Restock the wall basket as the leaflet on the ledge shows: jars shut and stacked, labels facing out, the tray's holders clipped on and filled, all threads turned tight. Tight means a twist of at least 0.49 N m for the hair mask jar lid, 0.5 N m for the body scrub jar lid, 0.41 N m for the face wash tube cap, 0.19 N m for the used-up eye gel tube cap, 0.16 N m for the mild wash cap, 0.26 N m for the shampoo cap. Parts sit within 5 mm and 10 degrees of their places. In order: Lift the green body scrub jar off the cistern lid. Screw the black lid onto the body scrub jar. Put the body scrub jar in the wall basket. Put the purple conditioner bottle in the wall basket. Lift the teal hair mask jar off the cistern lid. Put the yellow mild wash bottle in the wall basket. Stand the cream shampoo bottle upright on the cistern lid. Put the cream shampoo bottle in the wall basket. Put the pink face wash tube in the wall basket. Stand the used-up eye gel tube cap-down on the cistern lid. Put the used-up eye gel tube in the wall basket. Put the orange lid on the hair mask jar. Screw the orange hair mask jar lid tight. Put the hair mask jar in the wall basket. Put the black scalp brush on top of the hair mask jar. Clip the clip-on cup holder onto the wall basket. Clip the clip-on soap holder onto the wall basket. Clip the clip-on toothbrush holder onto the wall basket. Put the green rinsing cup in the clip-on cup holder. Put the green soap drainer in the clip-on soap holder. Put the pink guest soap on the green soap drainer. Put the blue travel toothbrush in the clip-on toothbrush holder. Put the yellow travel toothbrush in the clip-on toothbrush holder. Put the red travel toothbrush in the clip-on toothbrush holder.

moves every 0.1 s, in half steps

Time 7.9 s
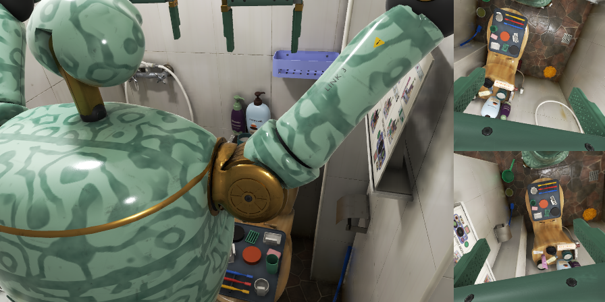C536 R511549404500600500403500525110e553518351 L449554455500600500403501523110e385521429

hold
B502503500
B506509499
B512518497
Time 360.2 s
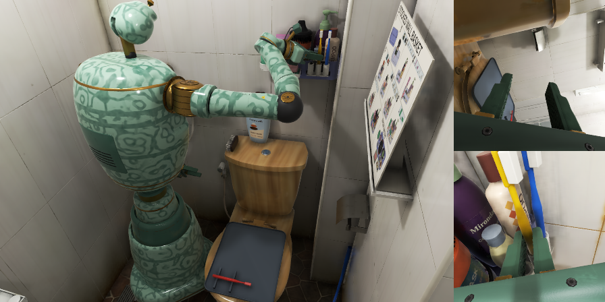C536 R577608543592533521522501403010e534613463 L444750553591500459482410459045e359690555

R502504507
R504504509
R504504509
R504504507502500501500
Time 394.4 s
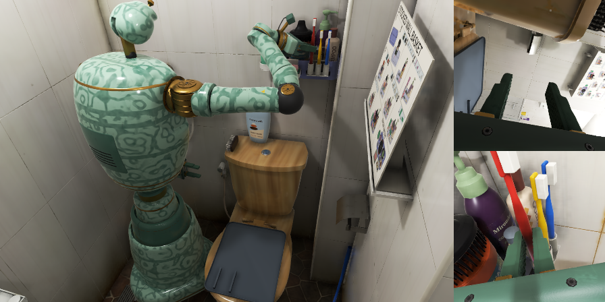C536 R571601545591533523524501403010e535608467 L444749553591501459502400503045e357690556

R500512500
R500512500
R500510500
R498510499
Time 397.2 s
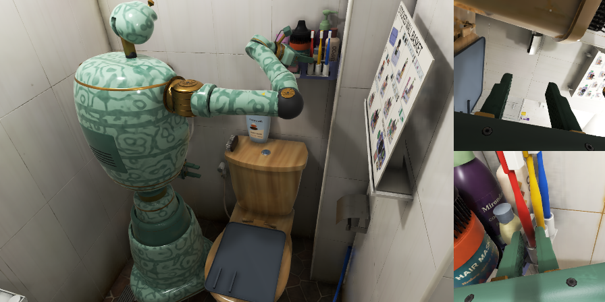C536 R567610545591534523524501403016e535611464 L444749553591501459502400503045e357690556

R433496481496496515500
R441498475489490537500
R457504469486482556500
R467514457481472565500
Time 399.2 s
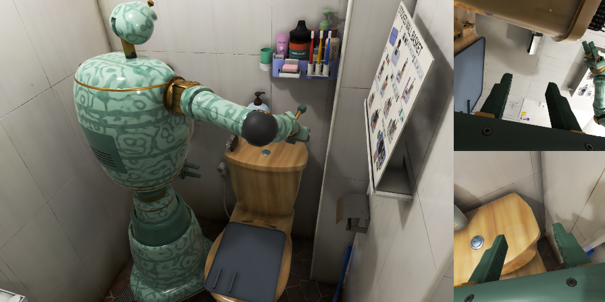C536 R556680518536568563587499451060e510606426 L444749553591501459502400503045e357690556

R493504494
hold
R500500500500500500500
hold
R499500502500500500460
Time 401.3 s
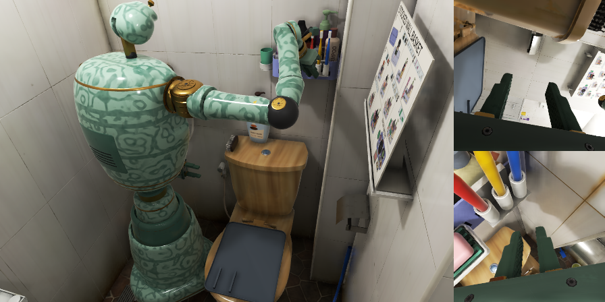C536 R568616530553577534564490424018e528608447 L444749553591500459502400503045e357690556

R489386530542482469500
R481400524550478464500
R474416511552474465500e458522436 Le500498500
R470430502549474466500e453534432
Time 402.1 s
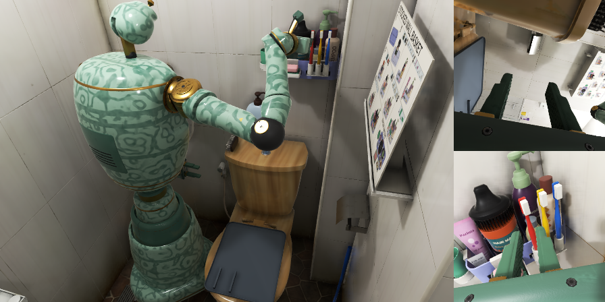C536 R560591533558528577580499440018e516614431 L444749553591501459502400503045e357690556

hold
hold
R505504512
R514508523
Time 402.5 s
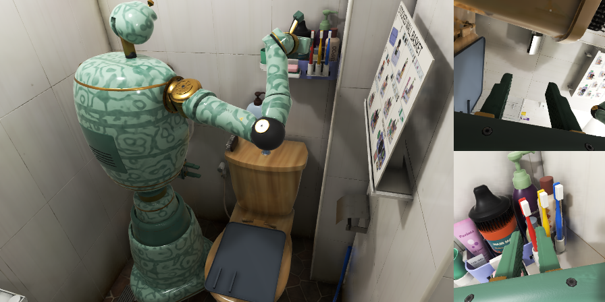C536 R561591535558528577580500440018e516614431 L444749553591501459502400503045e357690556

R522512531
R524512534
R522512533
R521510529
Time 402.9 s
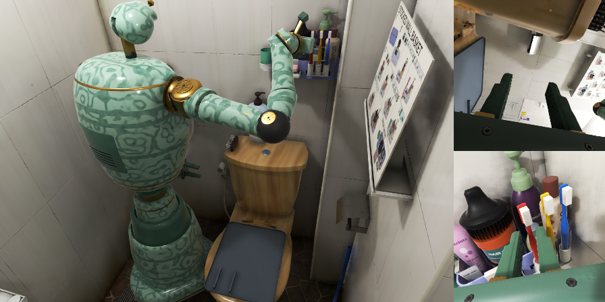C536 R566594541558528577580500440018e520612436 L444749553591501459502400503045e357690556

R518508524
R513506518
hold
R501500502
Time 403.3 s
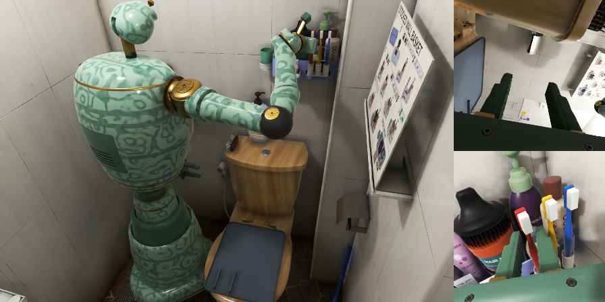C536 R569595545558528577580500440018e522611439 L444749553591501459502400503045e357690556

hold
R500498500500500500481
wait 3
R498500499
hold
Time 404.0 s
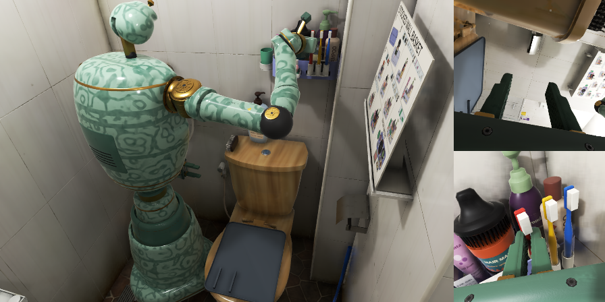C536 R569595545558528577580500440007e523611439 L444749553591501459502400503045e357690556

hold
hold
hold
hold
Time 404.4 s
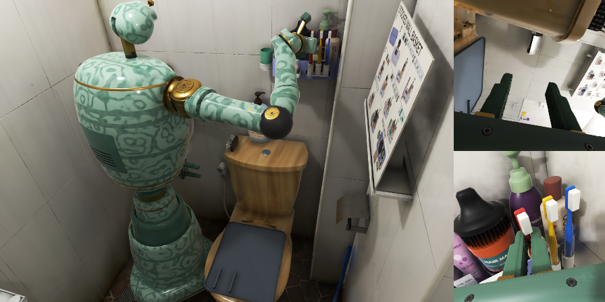C536 R569595545558528577580500440007e523611439 L444749553591501459502400503045e357690556

R501498498
hold
hold
hold
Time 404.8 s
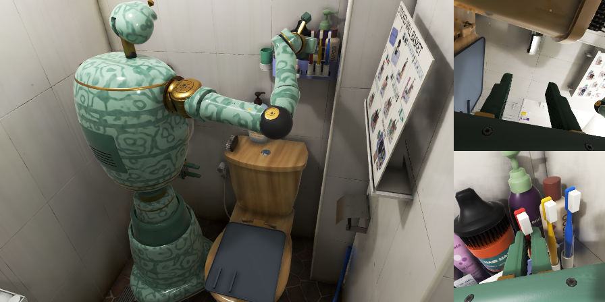C536 R569595545558528577580500440007e522611439 L444749553591501459502400503045e357690556

R500490500499500502500
R499486502497500503500
R501492504494498505500
R505502506492498506500
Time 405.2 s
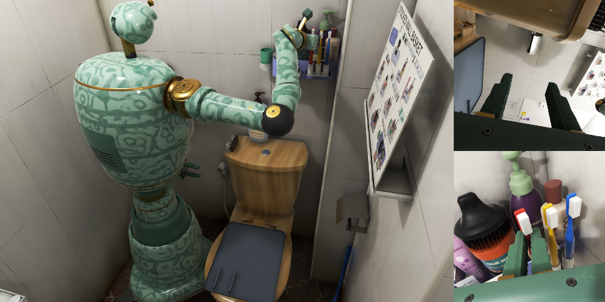C536 R569594546557531576580500441007e524610440 L444749553591501459502400503045e357690556

R503508503
R502512501
hold
hold
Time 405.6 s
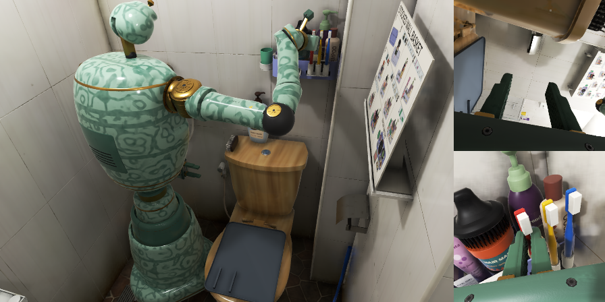C536 R570595546556533576581500441007e524610441 L444749553591501459502400503045e357690556

hold
hold
R500500500500502500510
R500500500500502500506
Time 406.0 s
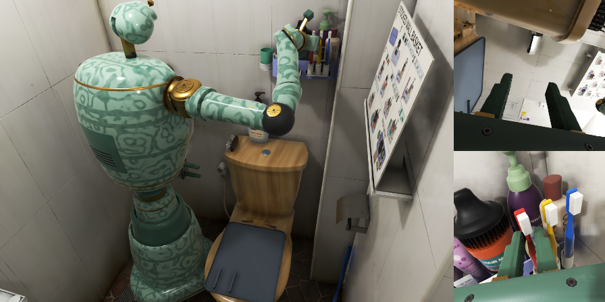C536 R570596546556533576580500440017e524610441 L444749553591501459502400503045e357690556

hold
hold
R497498497
R486498483
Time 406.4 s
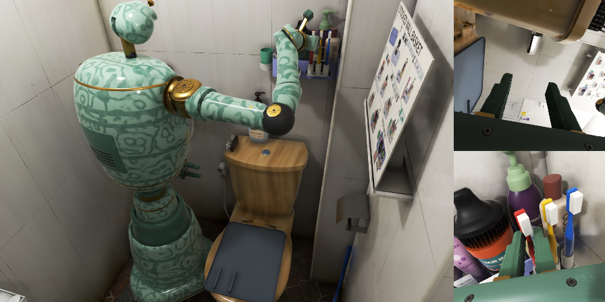C536 R569596546556534576580500440013e524610441 L444749553591501459502400503045e357690556

R474498468498500501500
R463500454493498504500
R459504449483498510500
R465518461465498521500
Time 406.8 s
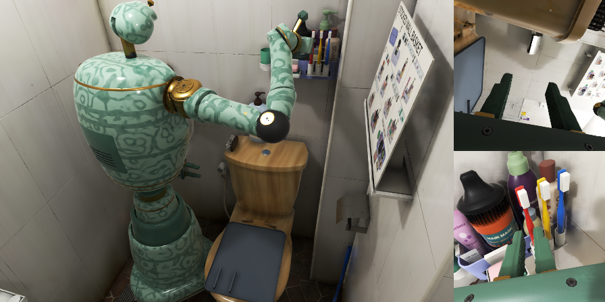C536 R562596536554543572580499441013e520611435 L444749553591501459502400503045e357690556

R474536474447494533500
R479560477438490536500
R483582472438490534540
R493604473452492528540
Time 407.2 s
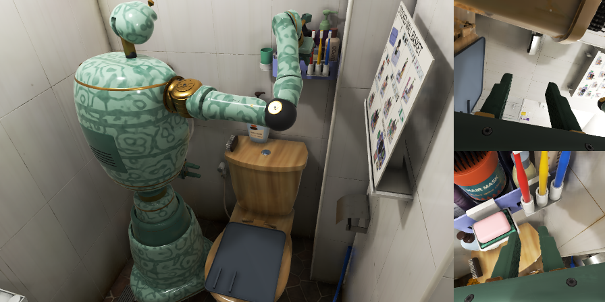C536 R558610530536579549585495447039e526607444 L444749553591501459502400503045e357690556

R504618480467496522536
R510624495479500515500
R512624508486500513500
R511622518491500510500
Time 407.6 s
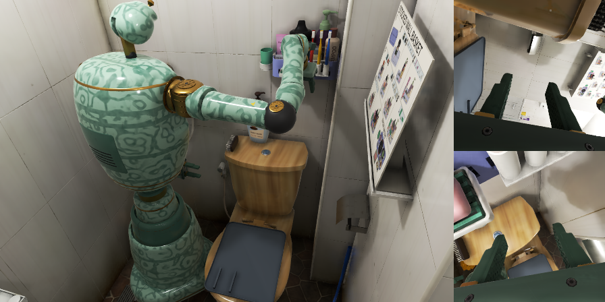C536 R560634530526589538586496448060e525609443 L444749553591501459502400503045e357690556

R510620524498502508500
R501618517508500502500
R495616503518498497500e476514466 Le502500501
R488608476526498489500e459514440
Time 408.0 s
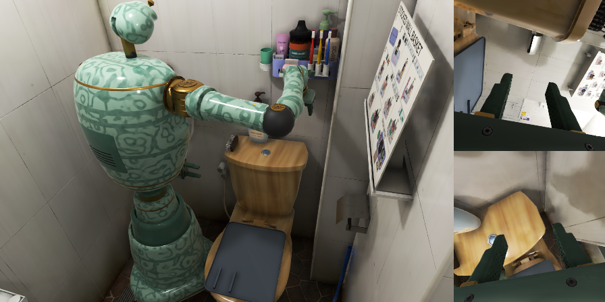C536 R560662532525587543586501449060e524611441 L444749553591501459502400503045e357690556

R482598455532496482500e439510422
R475582441533496478500e429508421
R474562438531496480500
R478540452523496484500
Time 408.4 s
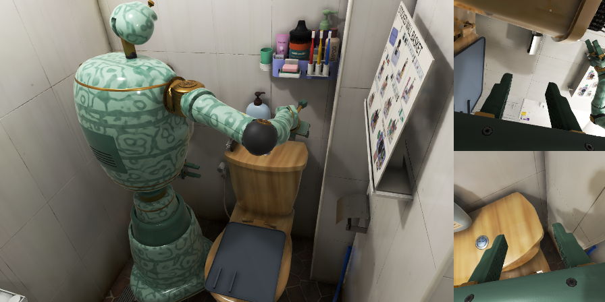C536 R556679520534571561587500451060e511613426 L444749553591501459502400503045e357690555

R486524469515496490500
R494510486
R497504495
hold
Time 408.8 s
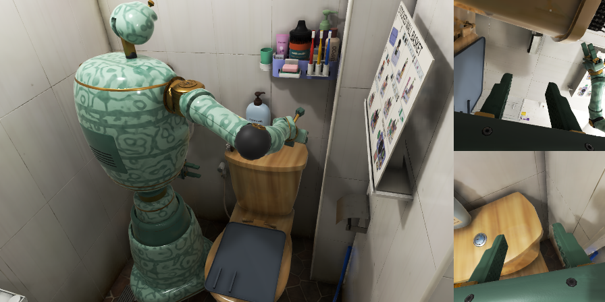C536 R554681517535567565588500452060e506614422 L444749553591501459502400503045e357690555

hold
R500498500
hold
hold
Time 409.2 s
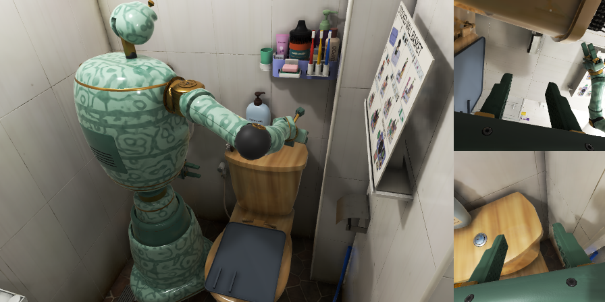C536 R554681517535567565588500452060e506613422 L444749553591501459502400503045e357690556

hold
hold
hold
hold
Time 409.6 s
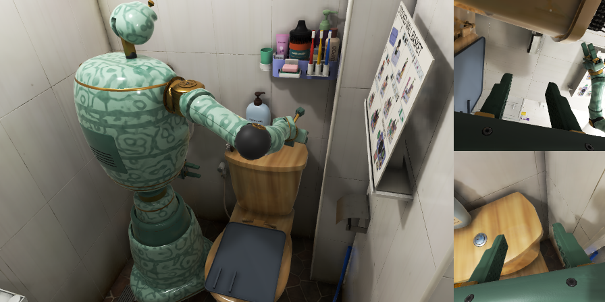C536 R554681517535567565588500452060e506613422 L444749553591501459502400503045e357690555

done
